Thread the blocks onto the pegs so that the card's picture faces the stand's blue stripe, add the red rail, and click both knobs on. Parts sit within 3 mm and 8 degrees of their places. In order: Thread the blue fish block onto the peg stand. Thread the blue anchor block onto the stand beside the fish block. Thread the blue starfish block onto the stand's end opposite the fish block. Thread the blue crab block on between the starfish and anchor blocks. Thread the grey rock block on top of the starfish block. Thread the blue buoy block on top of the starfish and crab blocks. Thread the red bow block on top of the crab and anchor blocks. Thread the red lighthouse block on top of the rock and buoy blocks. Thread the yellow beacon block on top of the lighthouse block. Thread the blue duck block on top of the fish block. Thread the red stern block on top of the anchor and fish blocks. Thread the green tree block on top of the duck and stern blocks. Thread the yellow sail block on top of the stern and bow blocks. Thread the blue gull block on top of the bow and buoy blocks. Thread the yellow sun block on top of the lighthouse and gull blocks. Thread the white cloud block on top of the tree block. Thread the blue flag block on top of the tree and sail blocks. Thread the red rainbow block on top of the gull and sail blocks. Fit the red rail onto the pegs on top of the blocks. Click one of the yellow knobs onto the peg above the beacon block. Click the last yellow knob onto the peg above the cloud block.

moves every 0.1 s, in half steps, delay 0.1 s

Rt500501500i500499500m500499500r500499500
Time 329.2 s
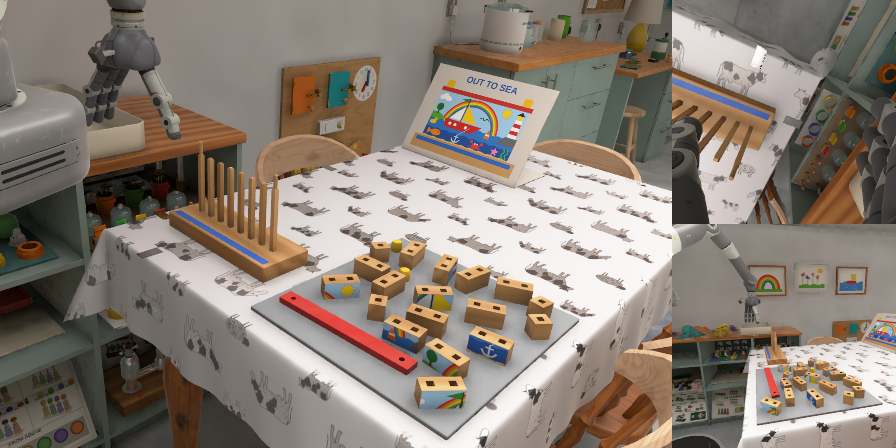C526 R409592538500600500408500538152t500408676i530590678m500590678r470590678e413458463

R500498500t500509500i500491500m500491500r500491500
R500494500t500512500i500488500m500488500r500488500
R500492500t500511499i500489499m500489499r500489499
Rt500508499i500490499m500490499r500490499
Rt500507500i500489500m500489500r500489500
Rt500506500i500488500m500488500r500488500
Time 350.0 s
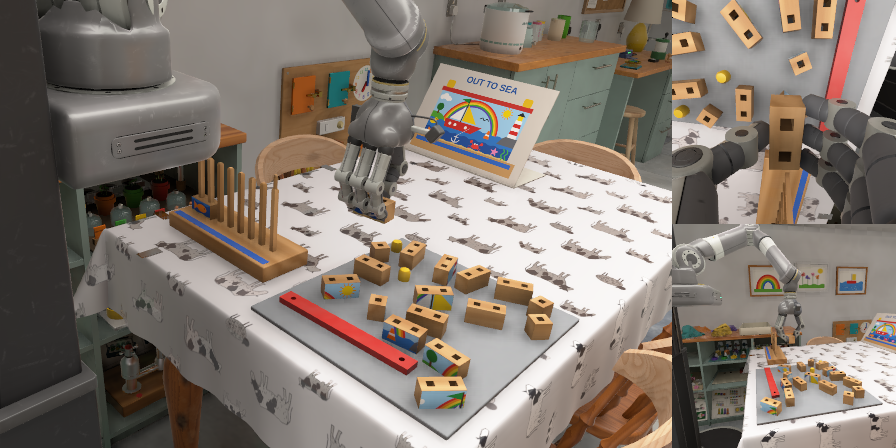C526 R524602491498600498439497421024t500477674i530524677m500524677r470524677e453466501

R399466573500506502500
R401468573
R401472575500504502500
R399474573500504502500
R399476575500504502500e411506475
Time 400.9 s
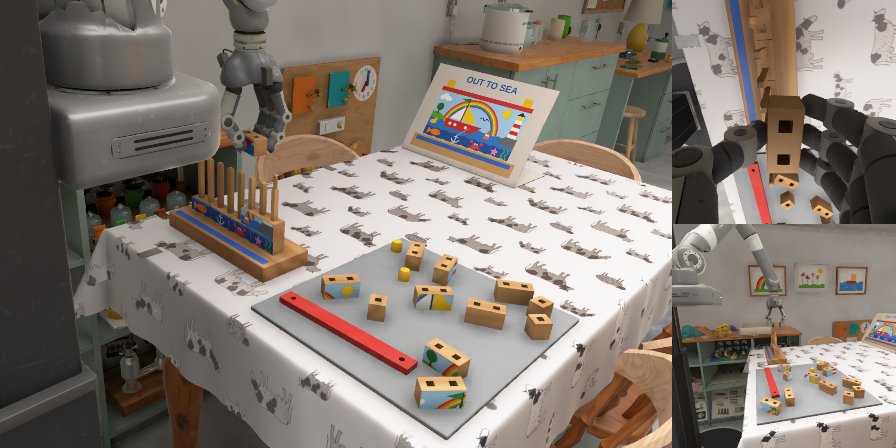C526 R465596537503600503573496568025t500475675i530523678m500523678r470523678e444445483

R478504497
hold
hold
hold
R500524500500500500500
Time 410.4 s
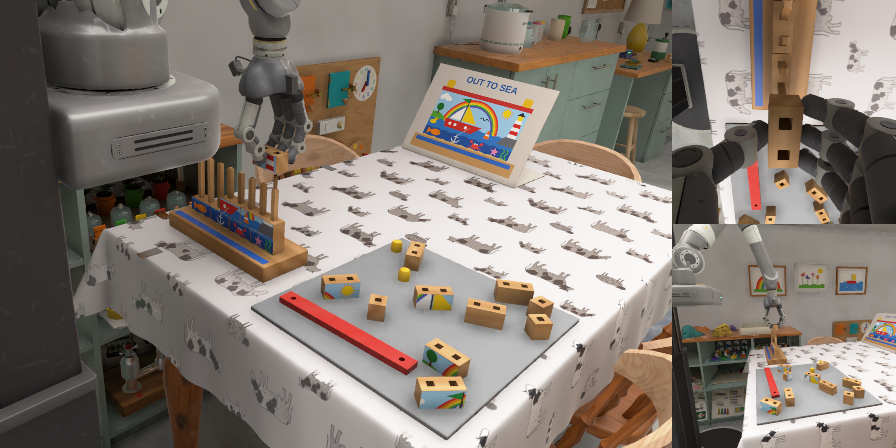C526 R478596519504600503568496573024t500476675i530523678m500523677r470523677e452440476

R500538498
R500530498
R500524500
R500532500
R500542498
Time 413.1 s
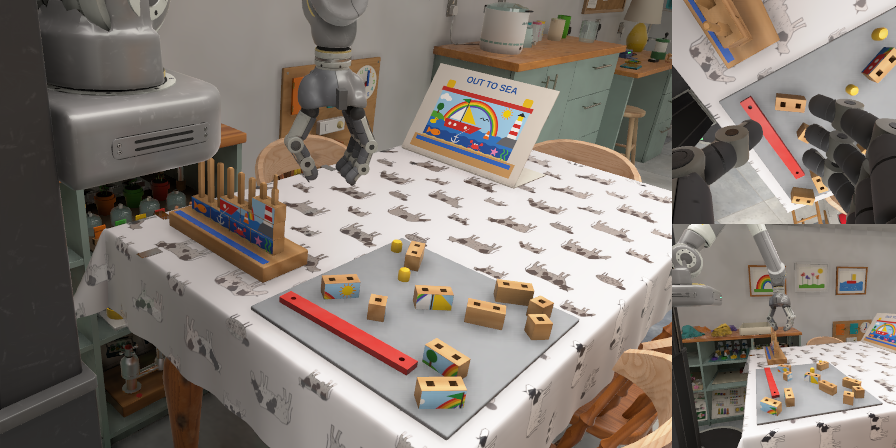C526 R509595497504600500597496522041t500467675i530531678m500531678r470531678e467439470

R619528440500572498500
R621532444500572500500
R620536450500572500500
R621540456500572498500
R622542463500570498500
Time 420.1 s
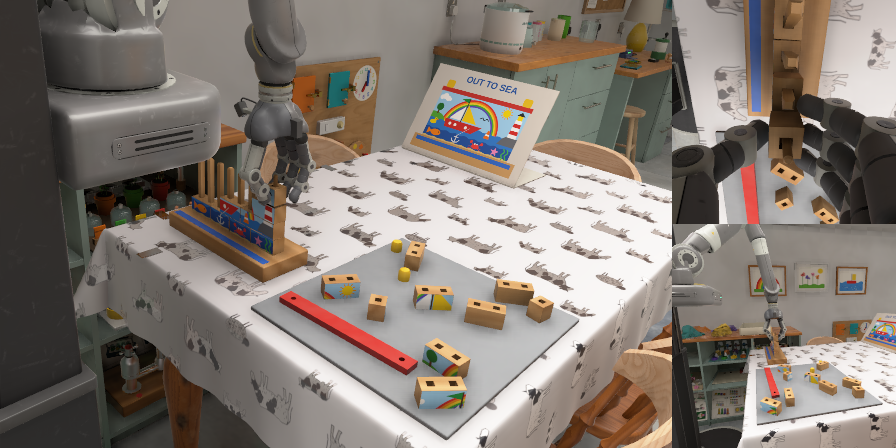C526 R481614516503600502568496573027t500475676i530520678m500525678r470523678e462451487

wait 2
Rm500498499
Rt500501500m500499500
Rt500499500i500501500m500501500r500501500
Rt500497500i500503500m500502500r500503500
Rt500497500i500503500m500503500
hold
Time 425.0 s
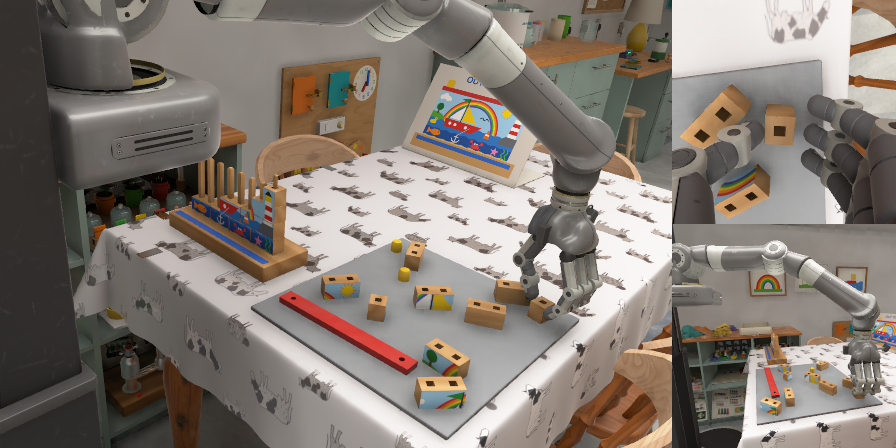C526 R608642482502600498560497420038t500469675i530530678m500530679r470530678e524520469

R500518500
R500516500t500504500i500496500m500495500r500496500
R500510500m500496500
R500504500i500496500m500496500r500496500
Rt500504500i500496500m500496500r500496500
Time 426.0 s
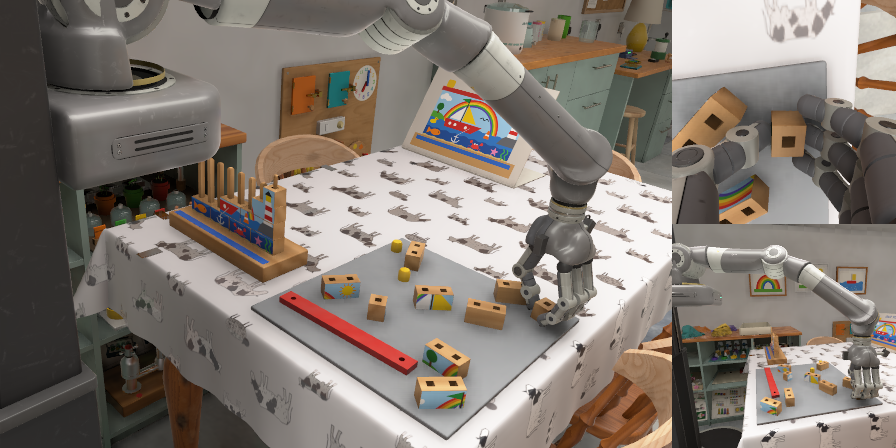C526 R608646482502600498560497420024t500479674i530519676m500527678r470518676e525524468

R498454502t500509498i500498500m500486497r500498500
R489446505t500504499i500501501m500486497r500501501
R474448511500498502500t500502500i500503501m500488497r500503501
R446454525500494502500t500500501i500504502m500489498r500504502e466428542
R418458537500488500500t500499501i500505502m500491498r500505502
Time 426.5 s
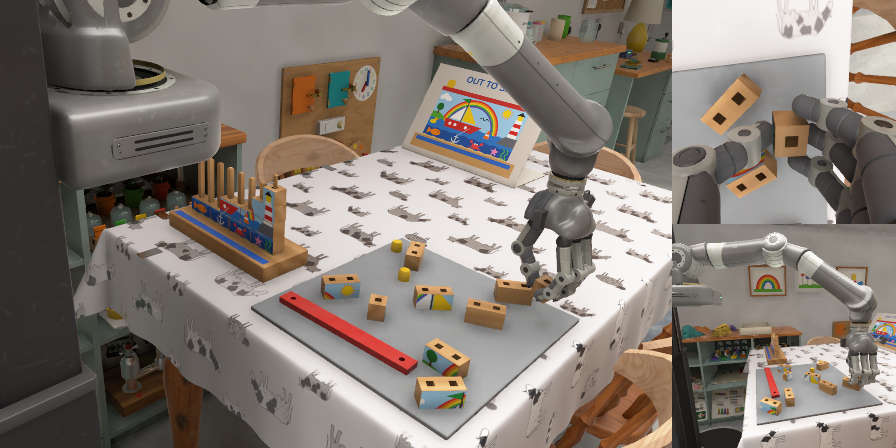C526 R604634484502600498561498421025t500479674i530516676m500528679r470516676e522511472

R399458546498480500500t500499500m500493498
R390460549498474502500i500503501r500503501
R388462549498470502500t500500499
R386464551498466502500i500502500m500496499r500502500
R384466550498464502500t500501500
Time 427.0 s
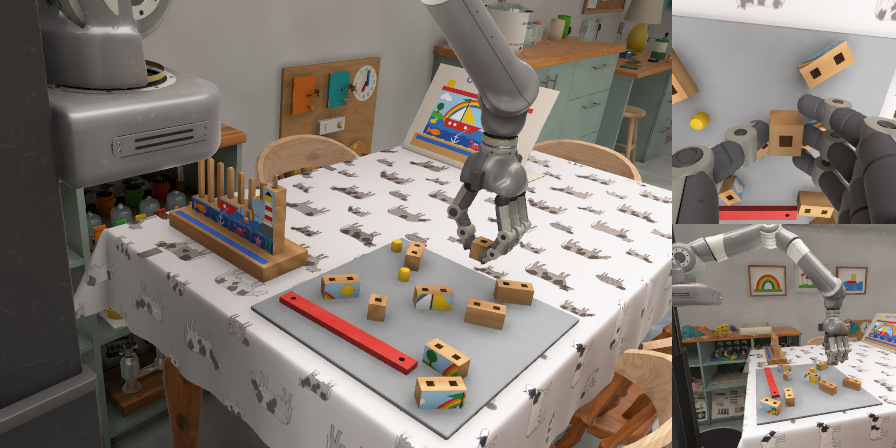C526 R575623497503600499578497437027t500475676i530521678m500525678r470521678e506486484

R384468552500462502500t500503500m500495499
R386470551500460502500t500506499i500498500m500494499r500498500
R386472551498458502500t500508497i500497499m500493498r500497499
R386472551498458502500t500506498
R386472551500458502500t500504499i500499500m500494498r500499500
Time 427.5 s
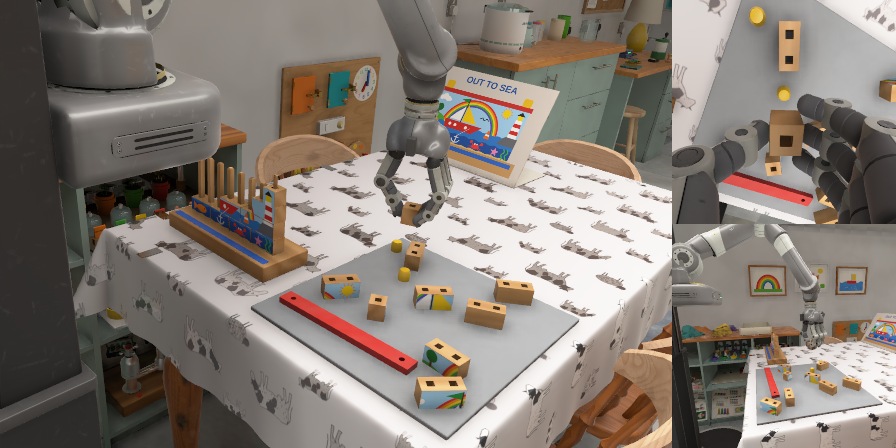C526 R542614511504600500596496471025t500476675i530520677m500525679r470520677e487467488

R386472551500456502500t500502500i500501501r500501501
R386472551498456500500t500501500m500495499
R384472552498456500500
R386474551500458502500t500501500i500501500r500501500
R388476549500458502500m500496499
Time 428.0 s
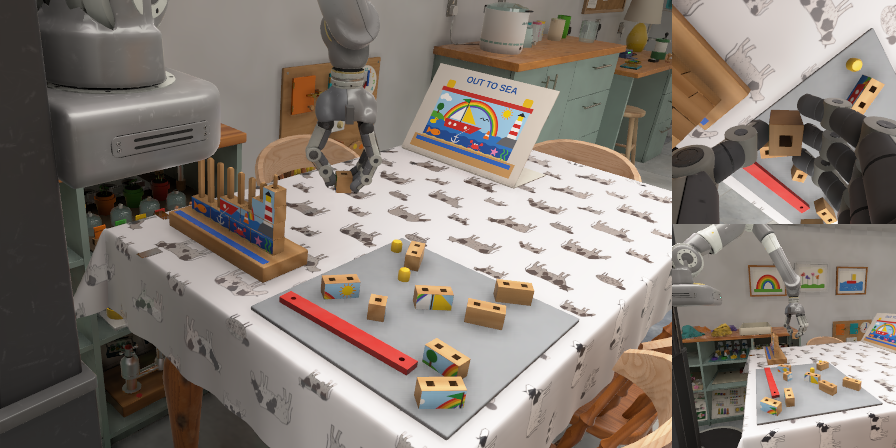C526 R510606525504600501599496514026t500475676i530521678m500525679r470521678e468455489

R386476551500458500500i500501500r500501500
R384476552500460500500r500501500
R384476550498462502500i500501500
R386478551498464502500m500497499
R386480551500466500500
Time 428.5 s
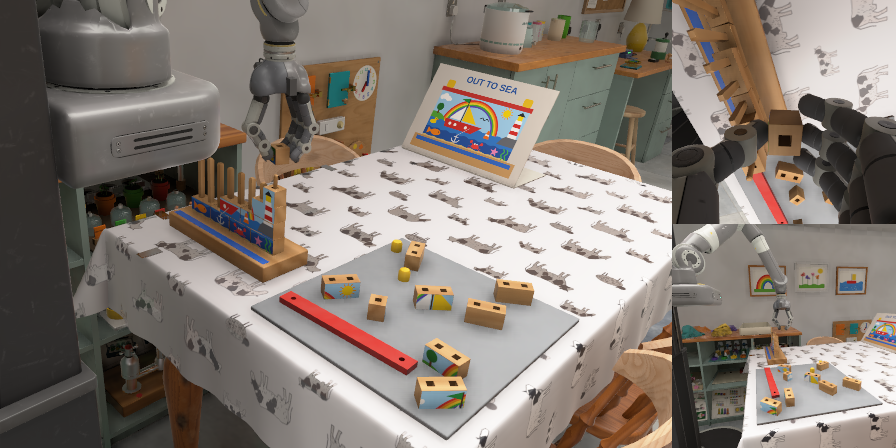C526 R477599539503600502586496551027t500474676i530522678m500525679r470522678e450450488

R384480552502470500500t500501499
R386482551500474500500
R392486548500478500500
R403490543500482502500
R427498532500490502500t500504499i500499500m500495499r500499500
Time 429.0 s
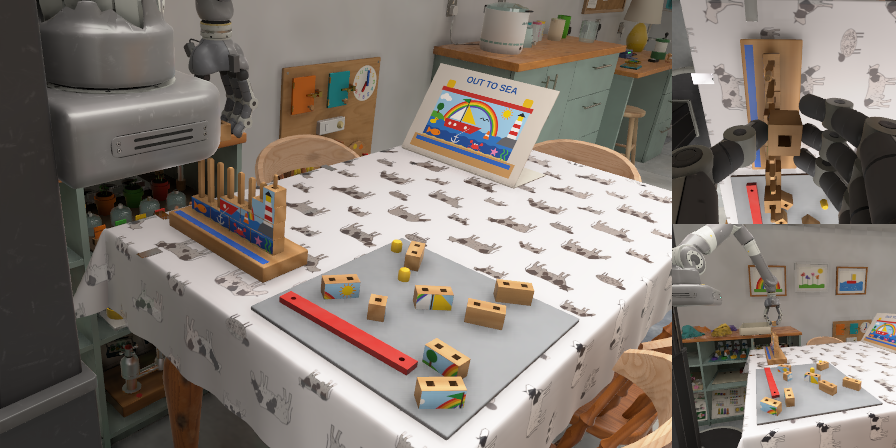C526 R446595553503600503570496571027t500474676i530522678m500524678r470522678e433450488

R455506520t500506499i500498500r500498500
R481504509
R496500501
R502500498502500500500t500503499
Rt500502500i500501500m500495499r500501500
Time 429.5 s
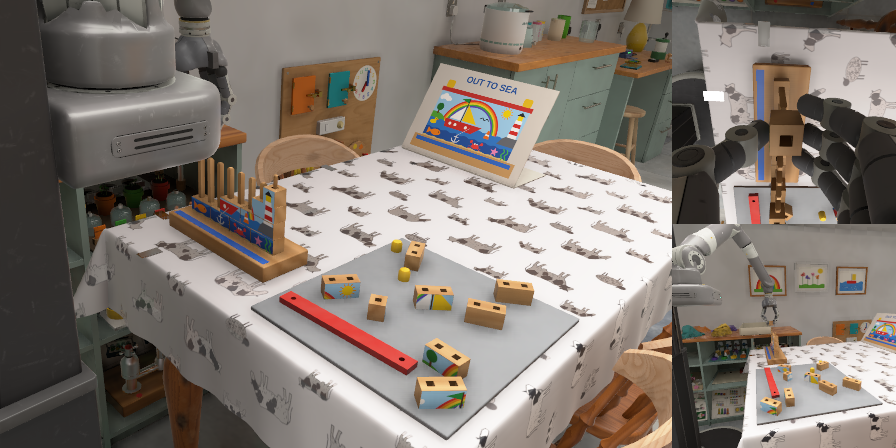C526 R437595556503600503568496573026t500476676i530520678m500525679r470520678e428452490

Rt500501500m500496499
R500502500r500502500
R500516498500502500500t500501499i500501500
R498530498
R498540500
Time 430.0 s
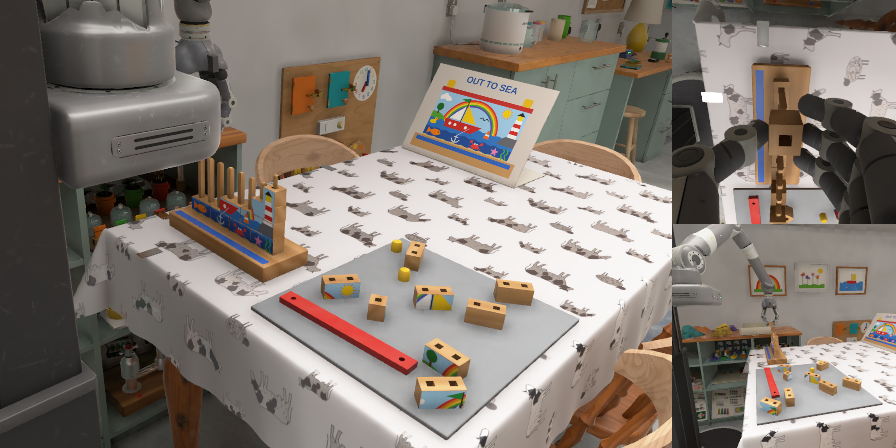C526 R437598556503600503569496572027t500474676i530522678m500525679r470522678e428453490

R500540500m500497499
R500532498
R500524498
R500530500m500496499
R500542500t500502500
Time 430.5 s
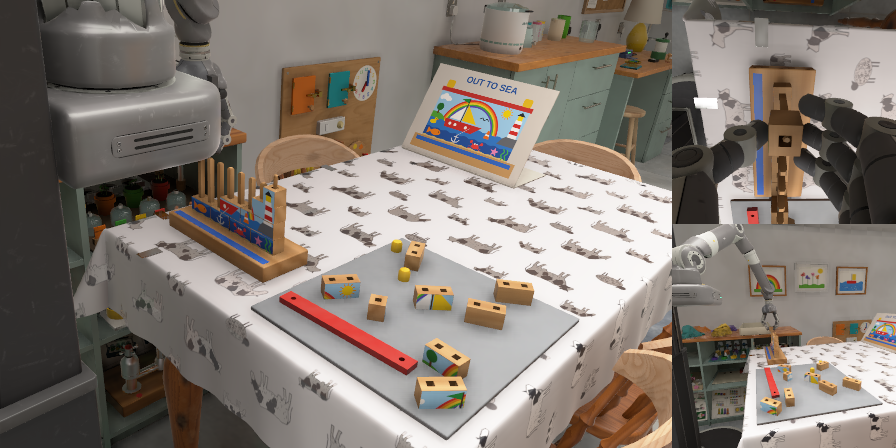C526 R437607556503600503569496572027t500474676i530522678m500525679r470522678e428458495

R500560498t500503500r500499500
R500572500
R498572500
R498564500t500501499
R500546500r500501500
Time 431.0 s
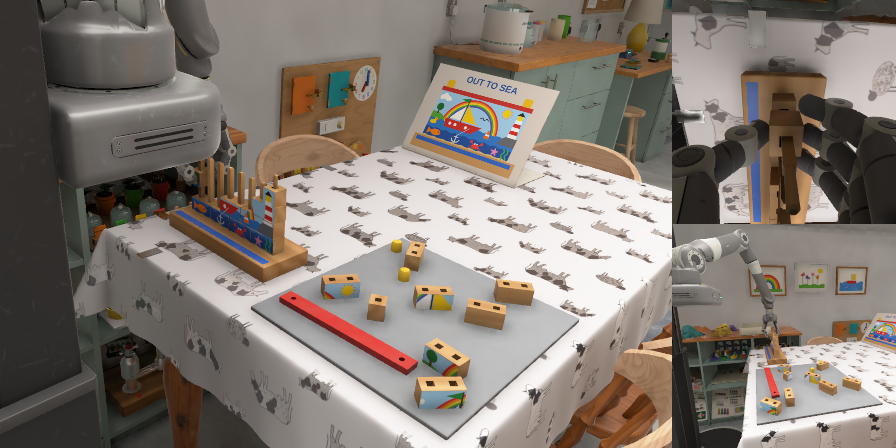C526 R437625556503600502569496573026t500475676i530522678m500525679r470521678e428470503

R500528500m500496499
R498512500t500501500
hold
Rt500502500
hold
Rt500501500m500497499
Rm500499500
Rt500499500i500501500m500501500r500501500
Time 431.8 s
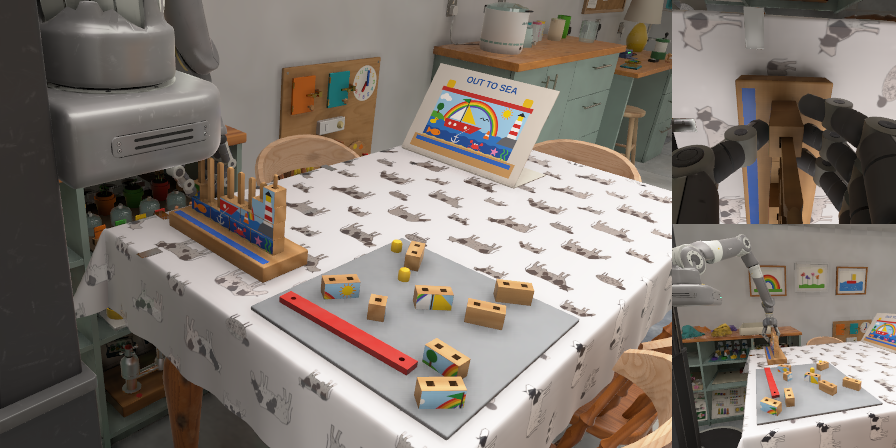C526 R437630556503600503569496572028t500475676i530522678m500526679r470522678e428475506

Rt500497500i500503500m500502500r500503500
Rt500496500i500504500m500503500r500504500
Ri500503500r500503500
hold
Ri500501500m500499499
R502494500t500496500i500505500m500503499r500505500
R500474500t500495499i500506500r500506500
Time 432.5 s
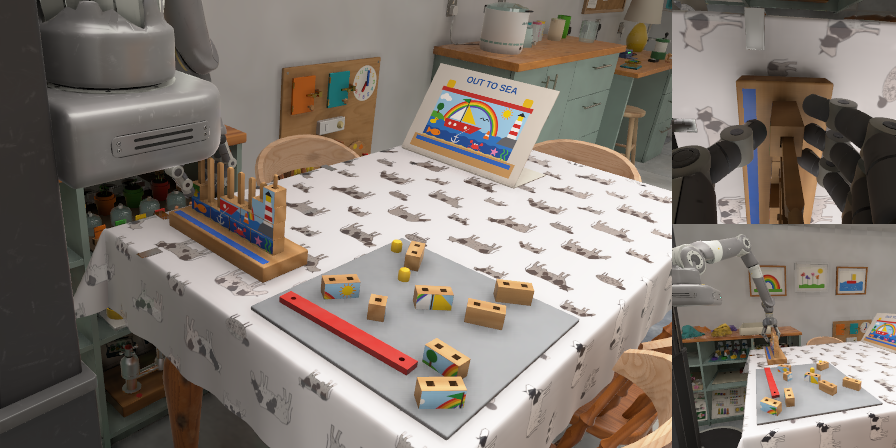C526 R437630556503600503569496573034t500471676i530526678m500528679r470526678e428475506

R500452498
R500428498t500498500
R505414497498502498500
R524420487498504498500
R546436476498508500500
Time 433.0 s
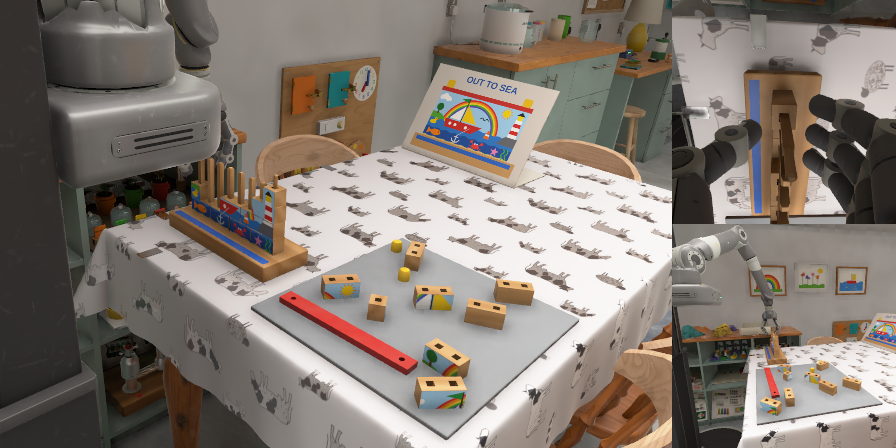C526 R437615556503600503569495572042t500466676i530532678m500531678r470532678e427464499

R576450460498514502500
R600460449500520502500e545458468
R609470445500526500500e548468472
R610478447498528500500e553476479
R614486451498530502500
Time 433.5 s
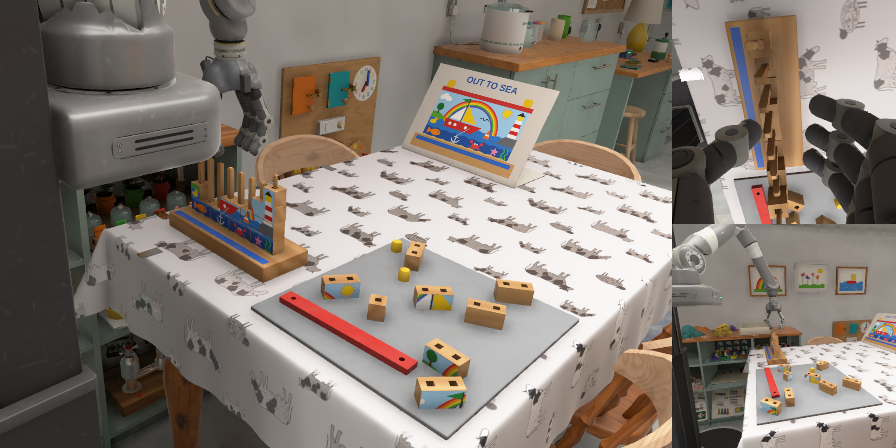C526 R459602545504600503580495560042t500466676i530532678m500531678r470532678e438451490

R618494454498534502500
R619498456500536500500
R618500462500536500500
R622506469498536500500
R625512475498536500500
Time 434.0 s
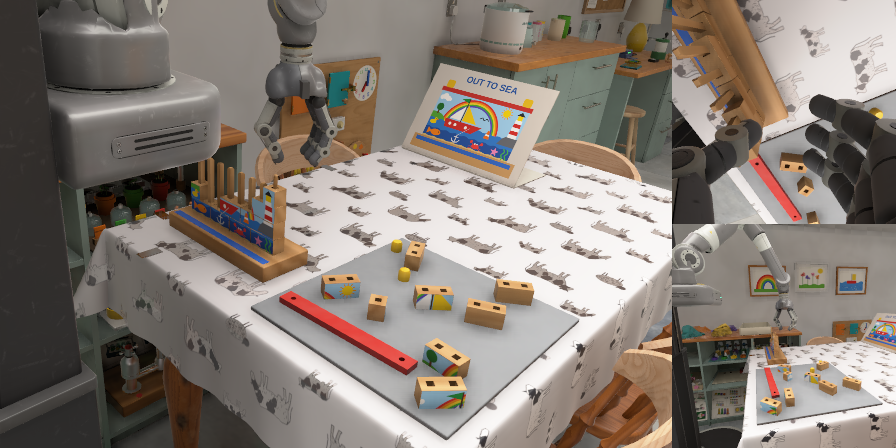C526 R492600533503600501595497532042t500466676i530532678m500531678r470532678e455450487

R622518481500536500500
R624522483502534498500
R621530489502532498500
R618538492500532500500
R614550496500530500500
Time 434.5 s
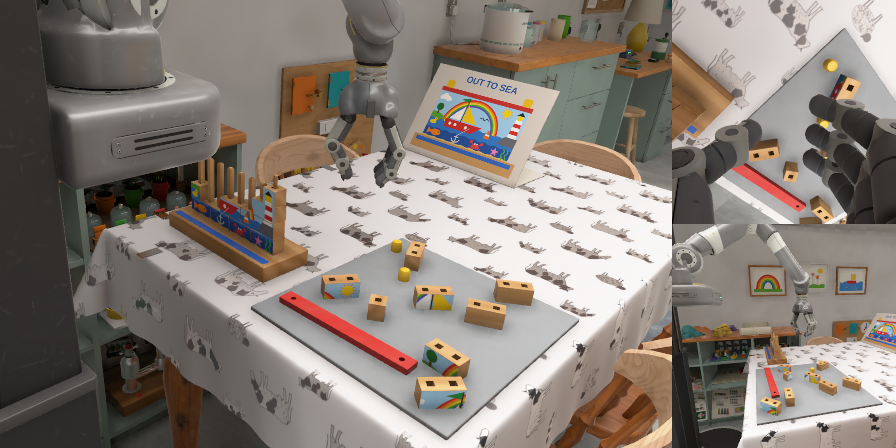C526 R526605528503600500600497498042t500466676i530532678m500531678r470532678e473460491

R603562498502526498500
R583576498502520498500
R563580499502516498500
R534568501502510498500
R512548502
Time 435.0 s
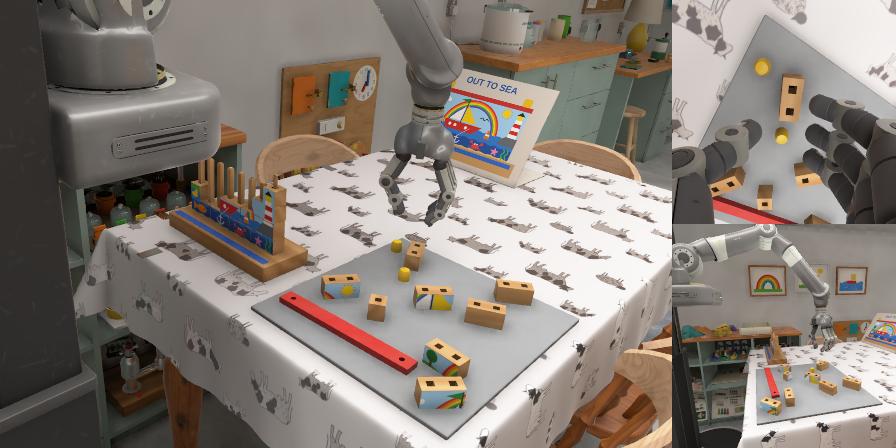C526 R552624527502600499597498475042t500466676i530532678m500531678r470532678e491483495

R502524502
R498506502
hold
hold
R498524500t500501500m500499500
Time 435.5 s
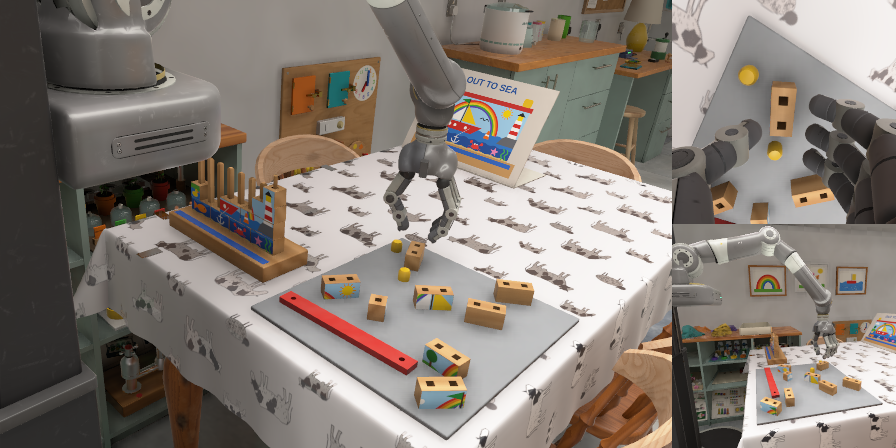C526 R554631527502600500596498473042t500466676i530532678m500531678r470532678e493489496

R498548500t500505499i500498500m500497500r500498500
R500556500t500502500m500498500
R502552500t500506498i500497499m500497499r500497499
R500542498t500499500i500499500m500500499r500499500
R500528500t500503500i500496500m500496500r500497500
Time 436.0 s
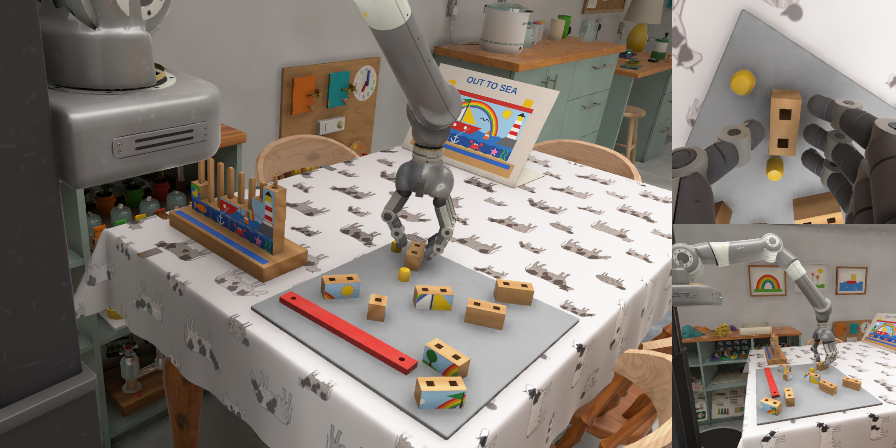C526 R554642527502600499596498474036t500469676i530530678m500529678r470530678e496498497

R500514502t500503501r500496501
R500506500500502500500i500496500m500496500
Rt500504500i500496500m500496500r500495500
Ri500499500m500499500r500498499
Rt500510497i500495499m500495499r500495499
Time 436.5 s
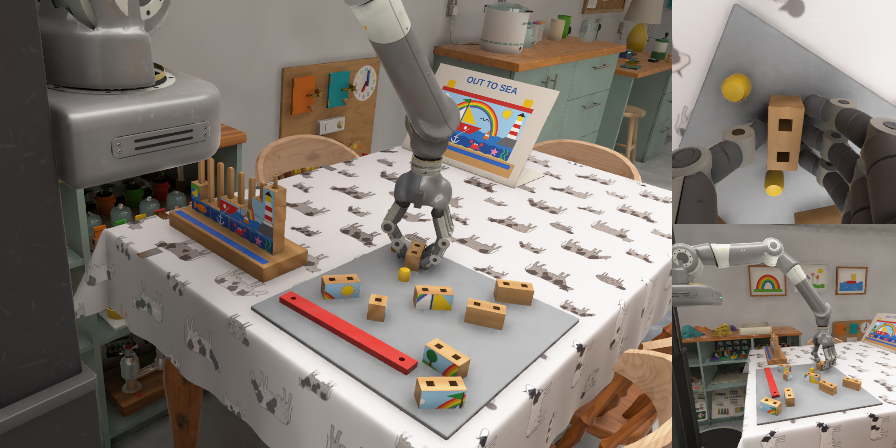C526 R554646527502600499596498473028t500473676i530525678m500525678r470525678e496501497

Rt500518493i500491497m500490497r500491497
R498496500t500520492i500490497m500489497r500490497
R498476500i500489497m500488497r500489497
R498454500t500517494i500490497m500489497r500490497
R492442503t500516494
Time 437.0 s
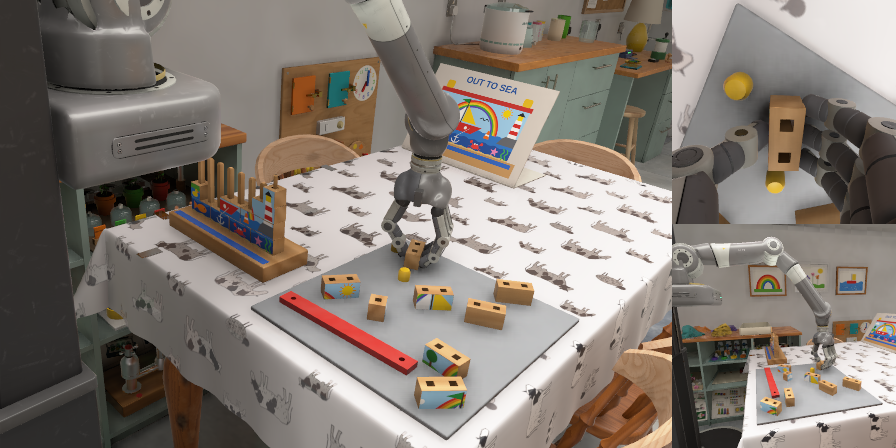C526 R554644527502600499596498473024t500476675i530524678m500524678r470524678e496499497

R477440505500496500500i500491498m500490497r500491498
R448440511498488500500t500515495
R417442517498482500500i500492498m500491497r500492498
R398442522500474500500t500514495
R390444523500468500500t500513496
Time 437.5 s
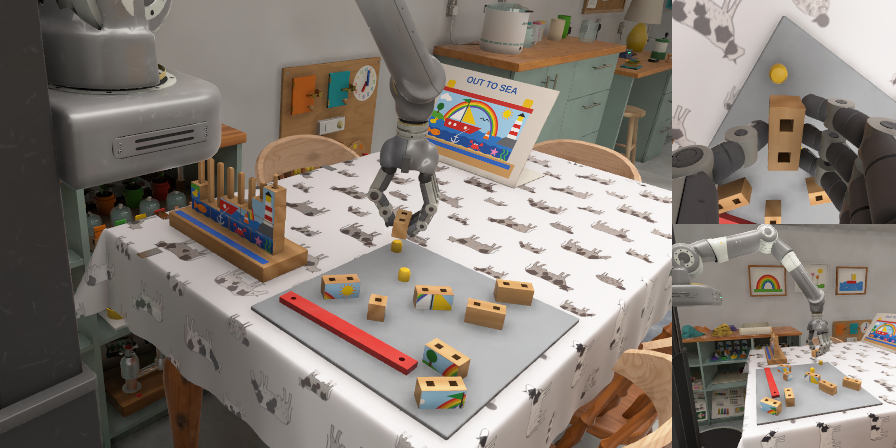C526 R542628529503600500598497480024t500476675i530524678m500523678r470523678e486482497

R388448523498464500500i500493498m500492498r500493498
R386452522498460500500t500512496
R384454524498458502500r500494498
R384454524498456502500t500511496i500494498
R384456524498456500500m500493498
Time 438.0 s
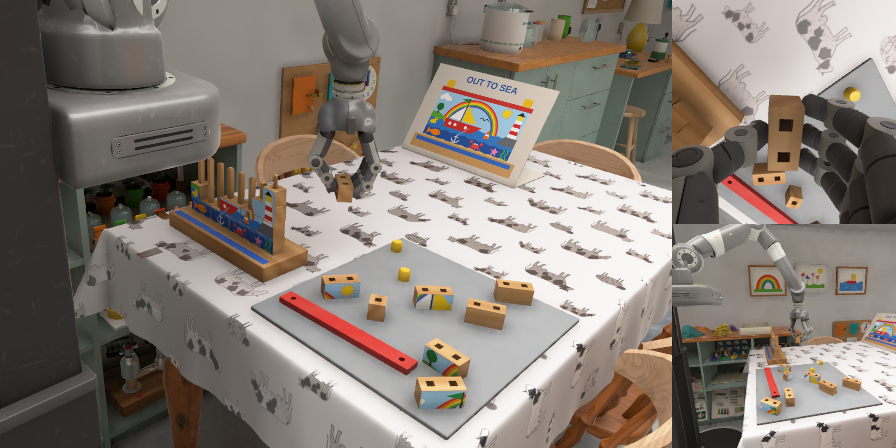C526 R511613535504600501599496516025t500475675i530524678m500523678r470523678e468463495

R382458524498456500500t500511497
R384460524500458502500
R384460524500460502500
R382462524498462500500
R382466524498466500500
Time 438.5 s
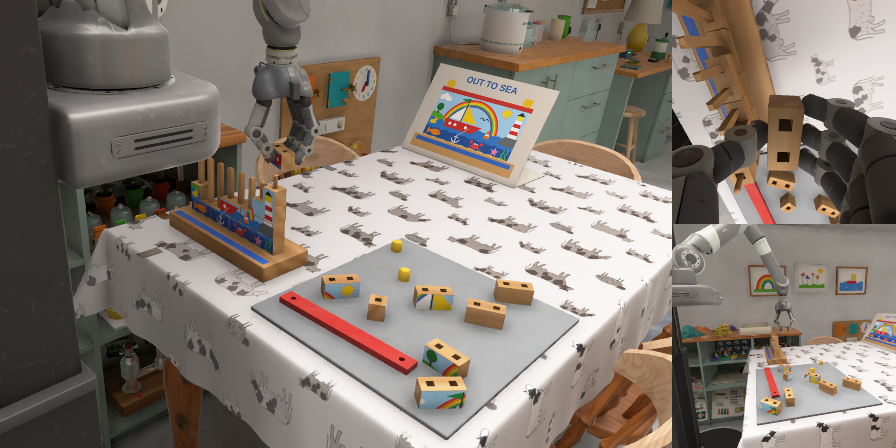C526 R478601542503600503583496555025t500475676i530524678m500523678r470523678e450451490

R388472523500474500500t500510497i500495499m500494498r500495499
R404478519500480500500t500509497r500496499
R427492514500488502500
R452502509
R479504505
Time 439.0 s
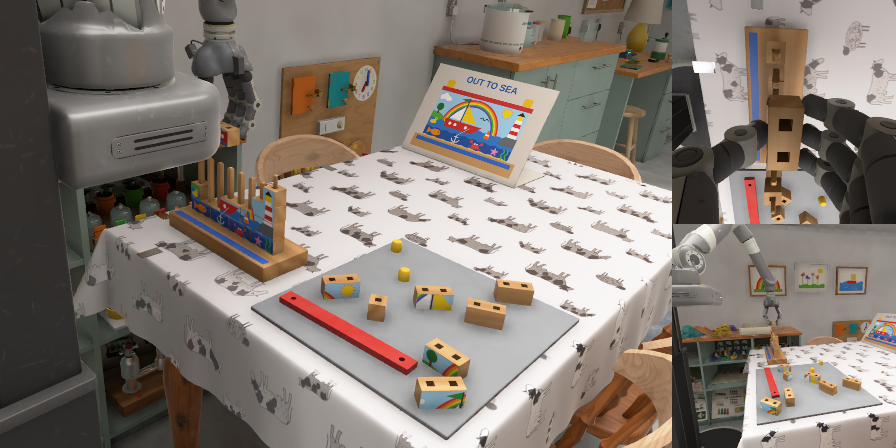C526 R450595547503600503568496573025t500475676i530524678m500523678r470523678e435447486

Rt500508497i500496498
R500500500m500495498
hold
R500504500t500510497i500495499m500494498r500495498
R500524498498498498500t500512496i500494499m500493498r500494498
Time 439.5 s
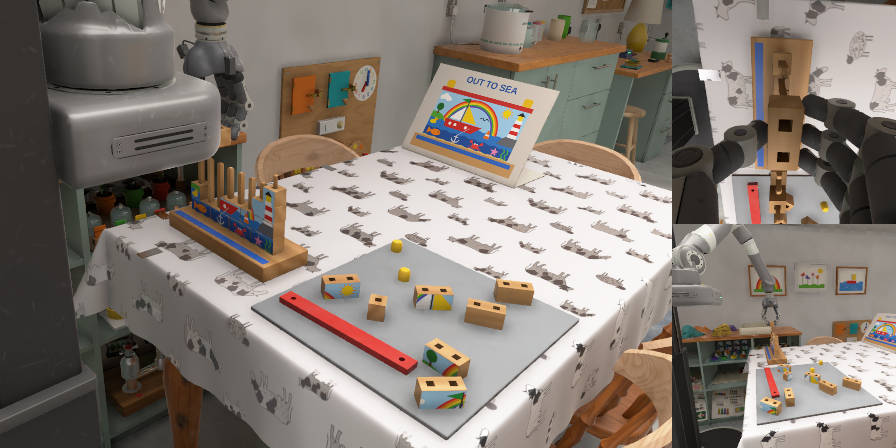C526 R447595548503600503568496573025t500475676i530524677m500523678r470523678e434448486

R500544498t500513496i500493498m500492498e486528526
R500546500r500494498
R500538500
R500532498
R500532498
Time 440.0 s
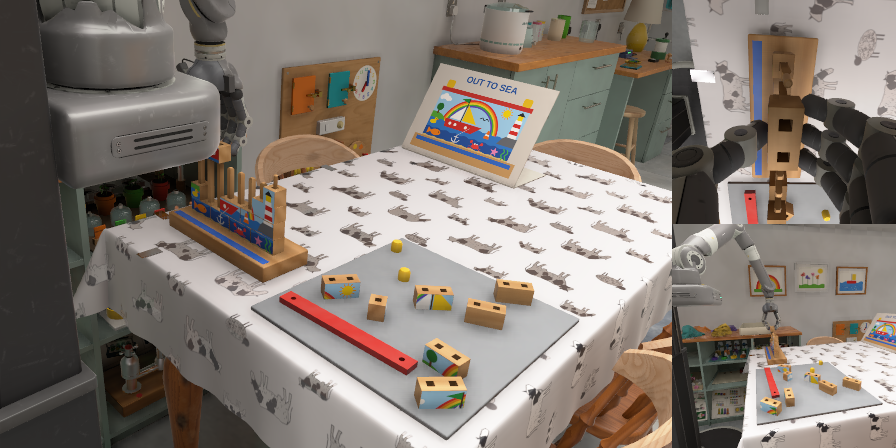C526 R447605548504600502568496574025t500475675i530523678m500523678r470523678e432454492

R500552500
R500570500t500511496i500494498
R500580498
R500578498
R500560500
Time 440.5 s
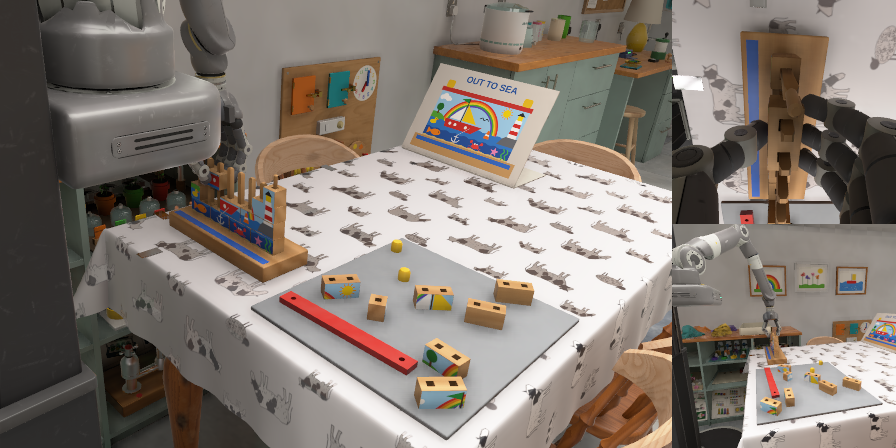C526 R447621548504600502568496574025t500475675i530524678m500523678r470523678e433465501

R500538500
R500516498
hold
hold
hold
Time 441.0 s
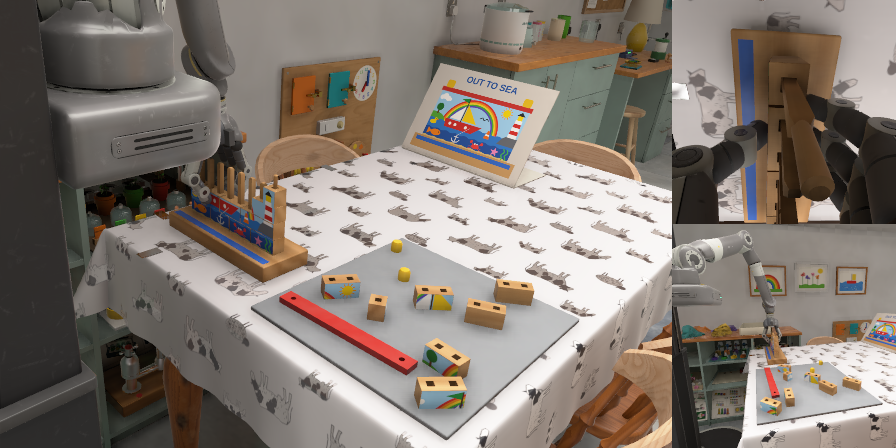C526 R447631548504600502568496573025t500475675i530524677m500523678r470523678e434472505

R500500500500500498500t500506498i500497499m500496499r500497499
Rt500499500i500499500m500499500r500499500
Rt500499500i500502500m500502500r500502500
Rt500498500i500502500m500502500r500502500
hold
hold
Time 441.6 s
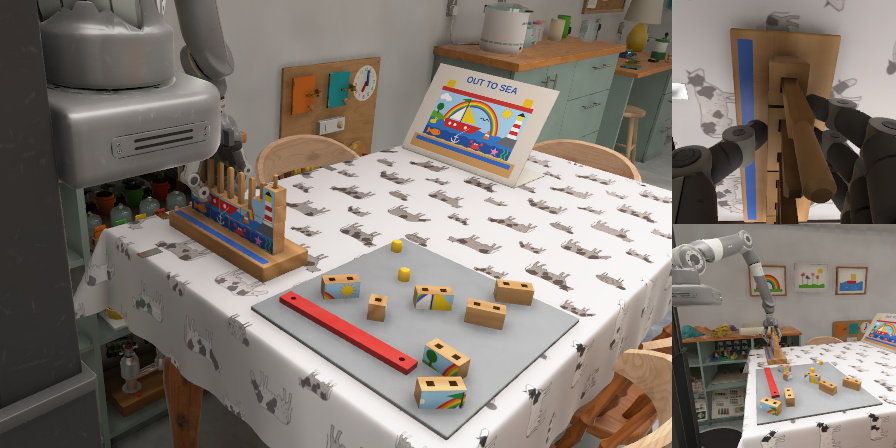C526 R447631548504600503568495573029t500473676i530525678m500525678r470525678e433472505

R500486500t500494500i500505500m500506500r500506500
R500462500
R500430500i500505500
R502400498
R514386486
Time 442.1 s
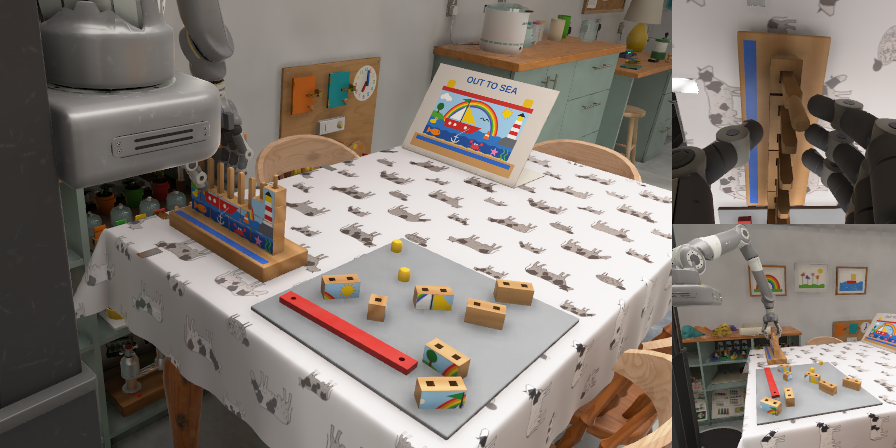C526 R447619548504600503568495573040t500467676i530531678m500531678r470531678e433466501

R533388466
R556406443
R577434424498502502500
R591462412
R598480407
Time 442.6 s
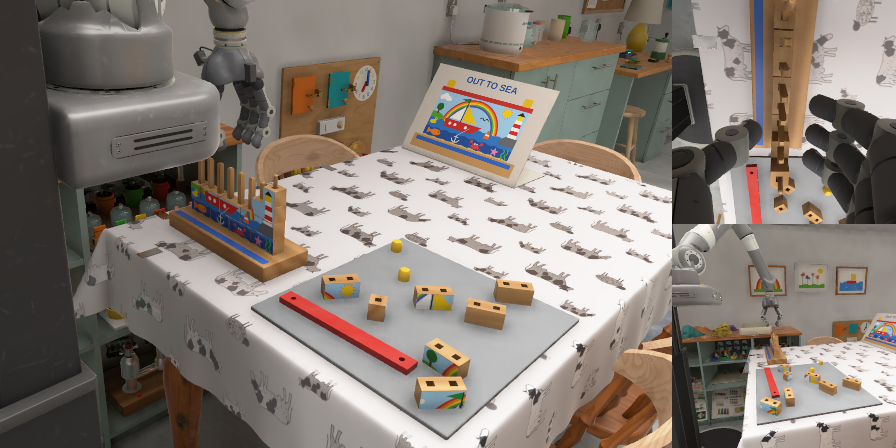C526 R461595534504600503568495573041t500467676i530532678m500531678r470531678e439444482

R596494406498502500500
R594504406
R594510406498502502500
R596516406498504502500
R594520408
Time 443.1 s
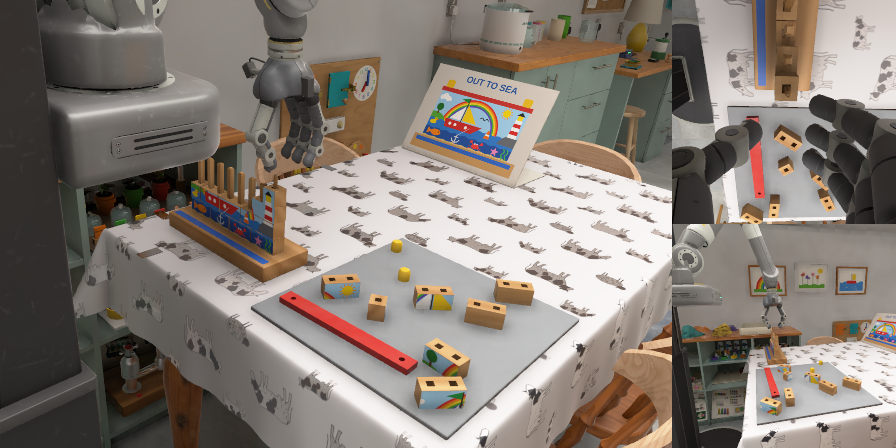C526 R488595508503600503569496572041t500467676i530532678m500531678r470531678e458437471

R589524410498502500500
R589528414500502500500
R589530414500504500500
R589532412
R589536412
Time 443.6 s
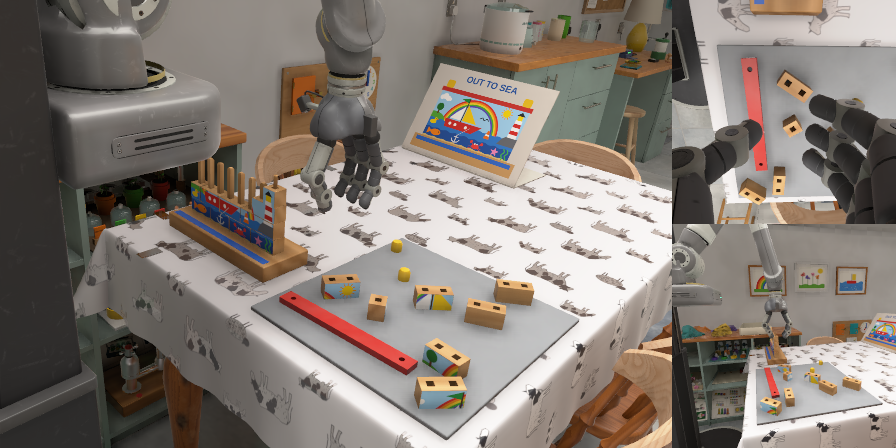C526 R513602483502600502571497570041t500467676i530532678m500531678r470531678e481440462

R589540412500502500500
R591542412
R589546412498502500500
R587550413
R584554417500502498500
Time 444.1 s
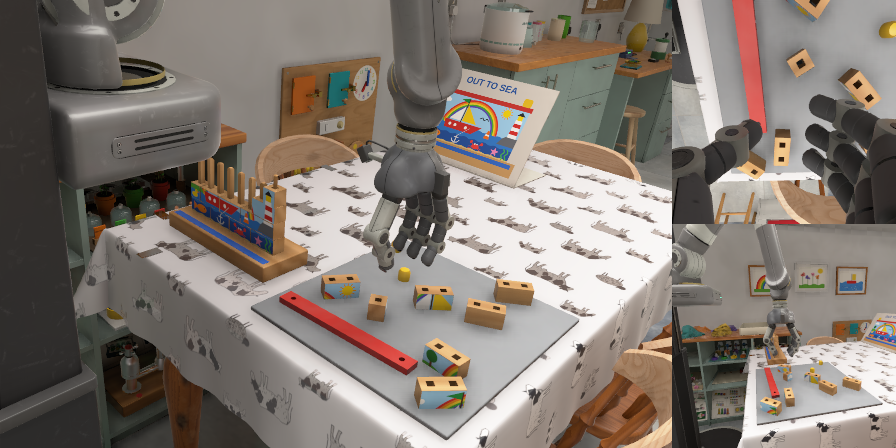C526 R539614458501600502572498569041t500467676i530532678m500531678r470531678e505450448

R580558422
R566556434500502498500
R542550457
R521536481
R509516493
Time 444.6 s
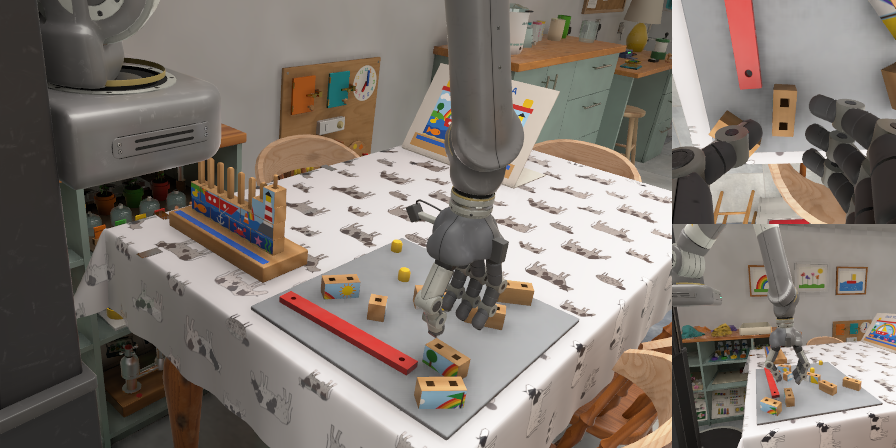C526 R556629441501600502573498568041t500467676i530532678m500531678r470531678e522466434

hold
hold
R498500502
R500510502t500501500m500499500
R500532502t500506499i500498500m500496499r500497499
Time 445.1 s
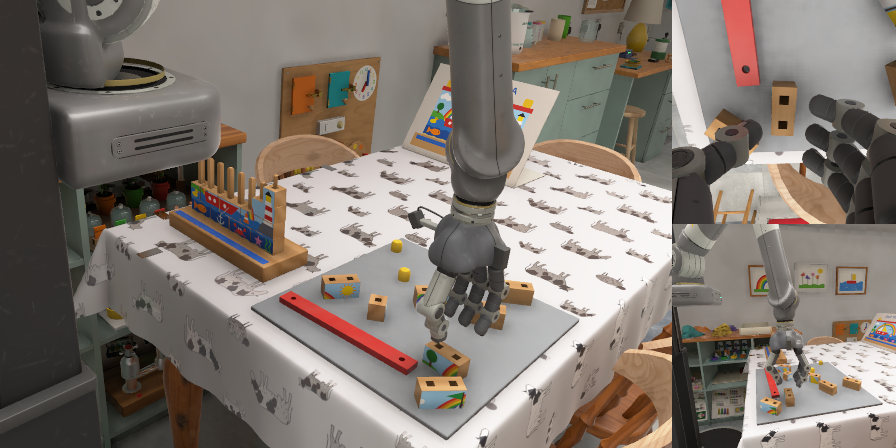C526 R557631441502600502573497568041t500467676i530532678m500531678r470531678e523468433

R500552502t500501500i500500501m500499500r500499500
R500558500t500506498i500497499m500496499r500496499
R498552500t500499500i500499500m500501500r500500501
R500540500
R500528500t500502501i500496500m500496500r500496500
